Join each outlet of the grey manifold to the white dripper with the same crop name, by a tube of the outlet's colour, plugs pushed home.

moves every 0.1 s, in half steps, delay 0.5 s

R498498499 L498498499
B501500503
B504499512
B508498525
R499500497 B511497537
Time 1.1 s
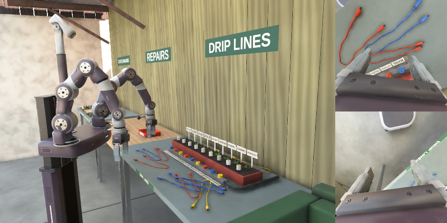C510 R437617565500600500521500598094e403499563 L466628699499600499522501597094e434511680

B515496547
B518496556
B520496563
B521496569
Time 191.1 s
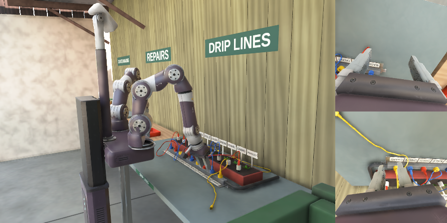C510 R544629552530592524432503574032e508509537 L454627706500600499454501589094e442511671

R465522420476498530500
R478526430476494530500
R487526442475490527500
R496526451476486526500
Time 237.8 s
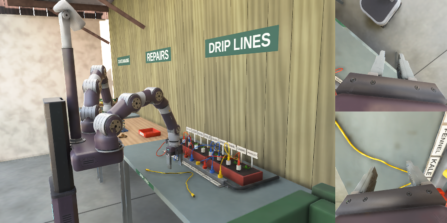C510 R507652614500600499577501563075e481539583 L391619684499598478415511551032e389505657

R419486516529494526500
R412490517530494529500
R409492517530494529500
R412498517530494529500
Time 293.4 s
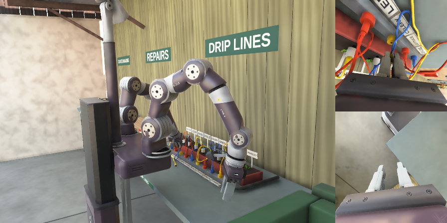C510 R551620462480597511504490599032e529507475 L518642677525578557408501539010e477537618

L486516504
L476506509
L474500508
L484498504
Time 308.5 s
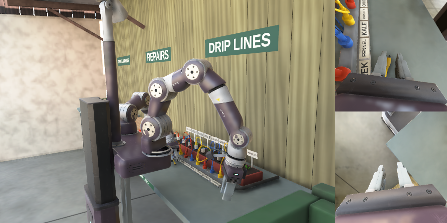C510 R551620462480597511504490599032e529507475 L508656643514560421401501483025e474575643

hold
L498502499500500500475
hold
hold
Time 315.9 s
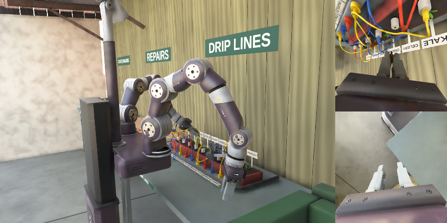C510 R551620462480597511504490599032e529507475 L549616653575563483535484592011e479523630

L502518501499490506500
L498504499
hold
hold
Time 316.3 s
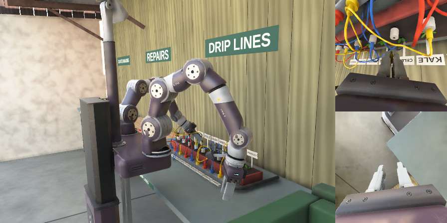C510 R551620462480597511504490599032e529507475 L554626654568573493513497599011e486527629

L497486501501500503500
L499474502500500504500
L509478501
L519490499
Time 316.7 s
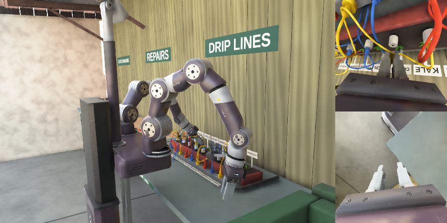C510 R551620462480597511504490599032e529507475 L555631654564576497505499600011e489529628

L516508500
L506524501
L495528501
L487524502
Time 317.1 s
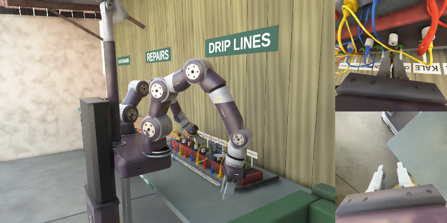C510 R551620462480597511504490599032e529507475 L555628654563578497505499600011e489527628

L481514501
L479504500
L485500498
hold
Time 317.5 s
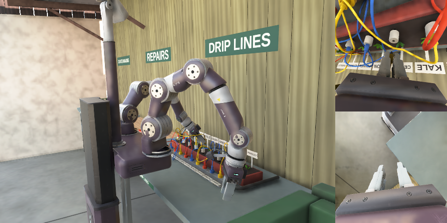C510 R551620462480597511504490599032e529507475 L558630654563578497505500600011e491529628

L497498501
hold
hold
L497502501495500501500
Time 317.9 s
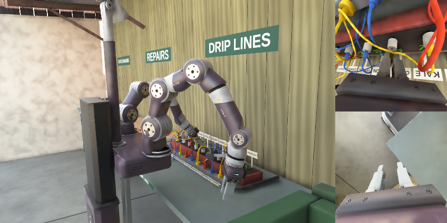C510 R551620462480597511504490599032e529507475 L555634654563578497505500600011e490531629

L497506501492500502500
L498508499
L498508499
L498510499
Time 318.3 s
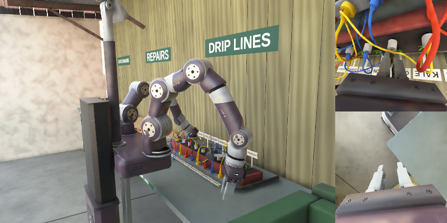C510 R551620462480597511504490599032e529507475 L555634655563578497505500600011e490531629

L497512498501500503500
L497512498
hold
hold
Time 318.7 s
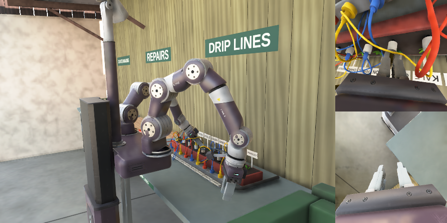C510 R551620462480597511504490599032e529507475 L555635655562578494505503600011e491532631

L495518497
L495528497500500504500
L496534495499500509500
L496532495
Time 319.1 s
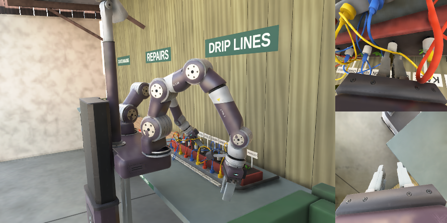C510 R551620462480597511504490599032e529507475 L555636655562578495505503600011e491533631

L496534495
hold
hold
L497518498497500505500
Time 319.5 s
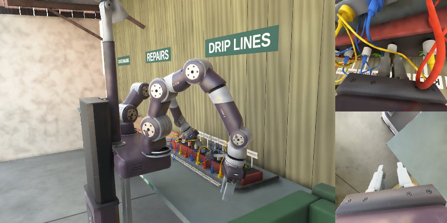C510 R551620461480597511504490599032e529507475 L555638655562578495505502600011e491535631

L497504501497500501500
L497498501
L499494502498500499500
L499498502
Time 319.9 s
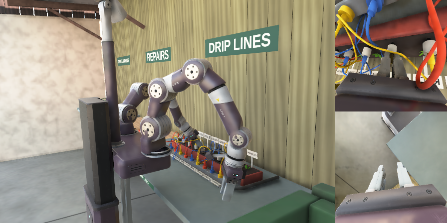C510 R551620461480597511504490599032e529507475 L555638655562578495505502600011e492535631

L497500501500500500521
hold
hold
L497498501
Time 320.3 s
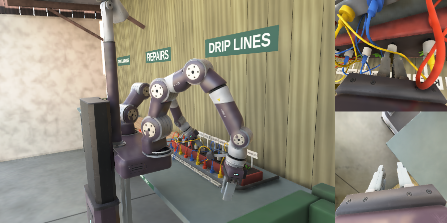C510 R551620462480597511504490599032e529507475 L555638655562578494506503600011e491534631

hold
hold
hold
hold
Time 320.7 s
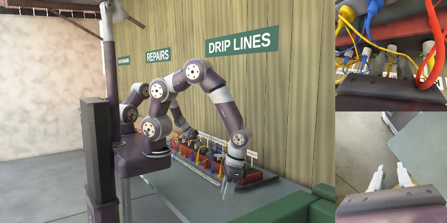C510 R551620462480597511504490599032e529507475 L555638655562578494506503600032e491535631

hold
L488486500
L478468501
L466444508
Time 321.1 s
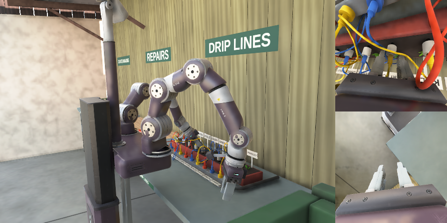C510 R551620462480597511504490599032e529507475 L555638655562578494506503600032e491534631

L454428513
L450420520
L450416522499500497540
L451416518499500495540
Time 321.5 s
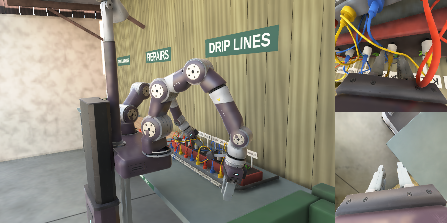C510 R551620462480597511504490599032e529507475 L553636655562578494506503600032e491533631

Re501500498 L450416511499502490539e445450480
L450414506500502488500
L452418503500500488500
L464436502499500490500
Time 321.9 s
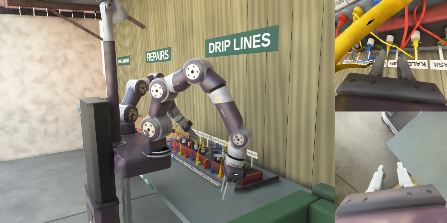C510 R551620462480597511504490599032e529507475 L544620658562578494505503600032e483521630

L476458502
L487478502499502497500
hold
hold
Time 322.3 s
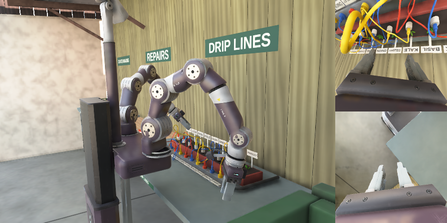C510 R551620462480597511504490599032e529507475 L533602661568573495505502600075e471508626

hold
hold
hold
hold
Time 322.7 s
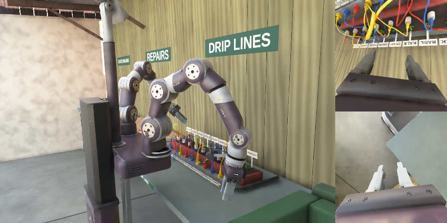C510 R551620462480597511504490599032e529507475 L529594661571570494506503600075e465503623

hold
hold
hold
hold
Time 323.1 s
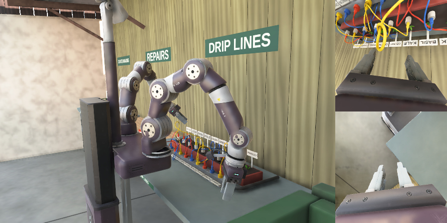C510 R551620462480597511504490599032e529507475 L529594661571570494506503600075e465503623

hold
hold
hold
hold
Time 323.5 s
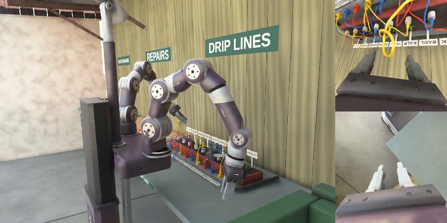C510 R551620462480597511504490599032e529507475 L529594661571570494506503600075e465503623

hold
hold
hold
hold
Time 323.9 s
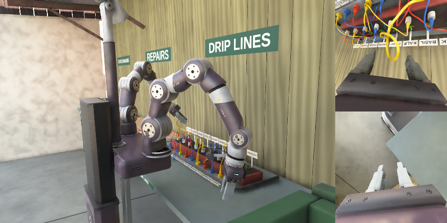C510 R551620462480597511504490599032e529507475 L529594661571570494506503600075e465503623

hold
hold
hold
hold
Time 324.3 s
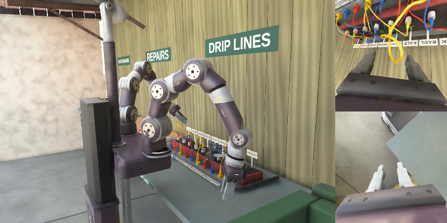C510 R551620462480597511504490599032e529507475 L529594661571570494506503600075e465503623

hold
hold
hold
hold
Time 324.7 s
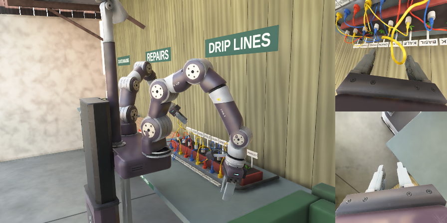C510 R551620462480597511504490599032e529507475 L529594661571570494506503600075e465503623

L496498500
L483498497
L465498494
L437498489
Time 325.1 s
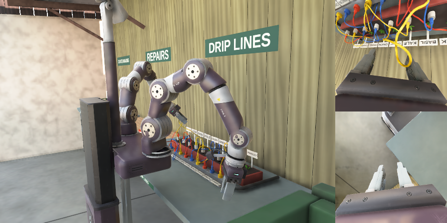C510 R551620462480597511504490599032e529507475 L529594661571570494506503600075e465503623

L414498485
L403502481499498502500
L403514481499494502500
L412536484501488503500
L423558486502484504500
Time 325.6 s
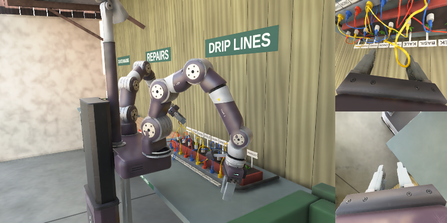C510 R551620462480597511504490599032e529507475 L526594660571570494506503600075e463502622

L427572486501478505500
L431580488501476505500
L431580488501476505500
L435574488501476505500
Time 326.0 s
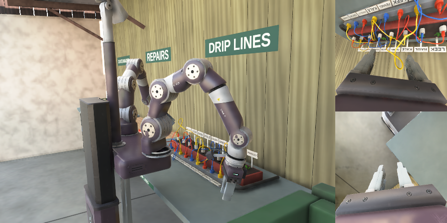C510 R551620462480597511504490599032e529507475 L506595657571570495503503600075e453499619

L452556491502482504500
L470534492501490503500
L486516497501494503500
hold
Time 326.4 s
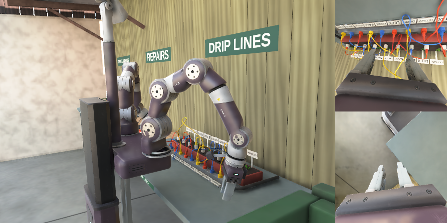C510 R551620462480597511504490599032e529507475 L490610654569572507488501599075e446505622

hold
hold
hold
hold
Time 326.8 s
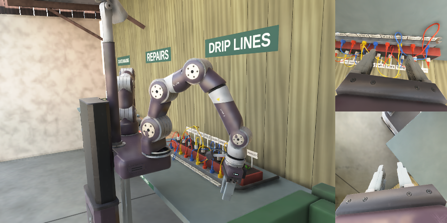C510 R551620462480597511504490599032e529507475 L479622651567573517475500597075e441512626

hold
hold
hold
hold
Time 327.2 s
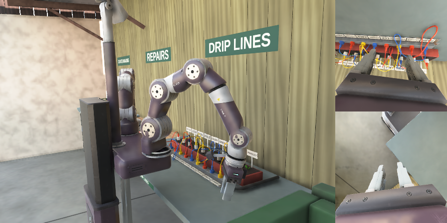C510 R551620462480597511504490599032e529507475 L479623651566573518474499597075e441513625

hold
hold
hold
hold
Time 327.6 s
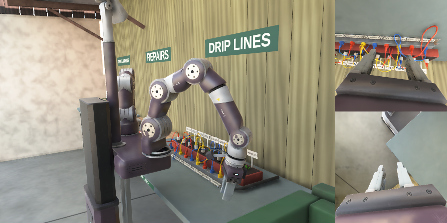C510 R551620462480597511504490599032e529507475 L479623651566573518474499597075e441513625

hold
hold
hold
hold
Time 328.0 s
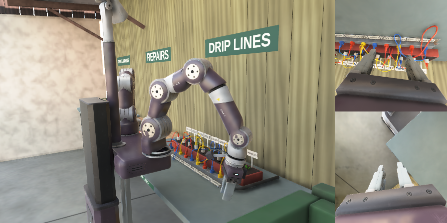C510 R551620462480597511504490599032e529507475 L479623651566573518474499597075e441513625

hold
hold
hold
hold
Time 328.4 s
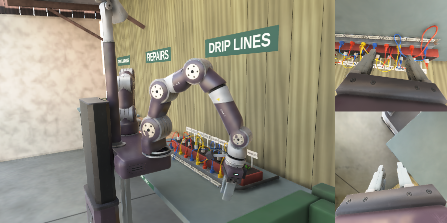C510 R551620462480597511504490599032e529507475 L479623651566573518474499597075e441513625

hold
hold
hold
hold
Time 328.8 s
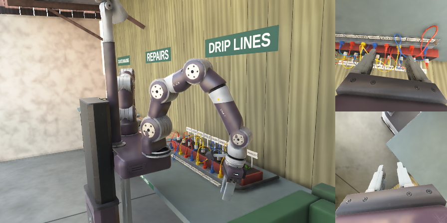C510 R551620462480597511504490599032e529507475 L479623651566573518474499597075e441513625

hold
hold
hold
hold
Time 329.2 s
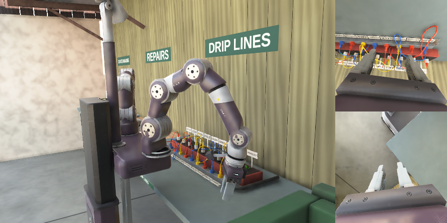C510 R551620462480597511504490599032e529507475 L479623651566573518474499597075e441513625

done
